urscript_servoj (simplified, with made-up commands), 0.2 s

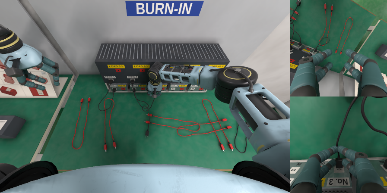R joints 78 13 -107 66 82 -66 -30, 538 -57 51, 8 -2 -100, 4 100 -1, 0, tips 19 -6 130, 19 4 130, -19 14 130, -19 -13 130. L joints 114 81 -93 116 103 -106 -27, 388 348 349, 0 0 -100, -42 91 0, 29, tips 19 23 131, 19 -23 131, -19 -23 131, -19 23 131. Torso joints 763. Base. Head 0 57. Camera 124 2 650, 55 0 -84, 0 -100 0
right: servoj([1.3652, 0.2264, -1.8621, 1.1593, 1.4274, -1.1508, -0.5203])
right: rq_move(255)
right: set_thumb([0.019, -0.006, 0.130])
right: set_index([0.019, 0.004, 0.130])
right: set_middle([-0.019, 0.014, 0.130])
right: set_ring([-0.019, -0.013, 0.130])
left: servoj([1.9889, 1.4084, -1.6299, 2.0320, 1.7934, -1.8494, -0.4794])
left: rq_move(188)
left: set_thumb([0.019, 0.023, 0.131])
left: set_index([0.019, -0.023, 0.131])
left: set_middle([-0.019, -0.023, 0.131])
left: set_ring([-0.019, 0.023, 0.131])
set_torso([0.763])
set_base([0.000, 0.000, 0.0000])
set_head([-0.0008, 0.9883])

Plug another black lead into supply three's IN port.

right: servoj([1.3597, 0.2053, -1.8562, 1.1091, 1.4283, -1.1463, -0.5476])
right: set_thumb([0.018, 0.034, 0.093])
right: set_index([0.019, -0.044, 0.067])
right: set_middle([-0.019, -0.036, 0.076])
right: set_ring([-0.019, 0.038, 0.073])
left: servoj([1.9876, 1.4060, -1.6309, 2.0283, 1.7927, -1.8482, -0.4809])
left: set_ring([-0.019, 0.024, 0.131])
